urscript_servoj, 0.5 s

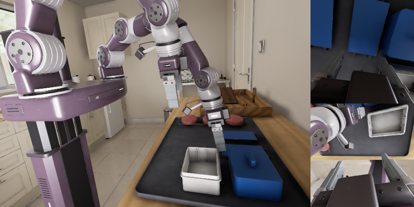R joints -10 14 20 112 33 34 -17, 400 -64 239, 3 31 -95, -1 -95 -31, 94. L joints -22 57 17 76 -10 21 29, 530 16 53, 18 0 -98, -4 -100 0, 88. Torso joints 828. Base. Camera 477 -554 330, -28 94 -22, 96 26 -10
servoj([-0.1670, 0.2507, 0.3420, 1.9563, 0.5746, 0.5885, -0.2999]) # right
rq_move(0) # right
servoj([-0.3796, 0.9915, 0.2937, 1.3263, -0.1730, 0.3661, 0.4993]) # left
rq_move(16) # left
set_torso([0.828])
set_base([0.000, 0.000, 0.0000])

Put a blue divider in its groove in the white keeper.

servoj([-0.3744, 1.0836, 0.2924, 1.2526, -0.1807, 0.3452, 0.5025]) # left
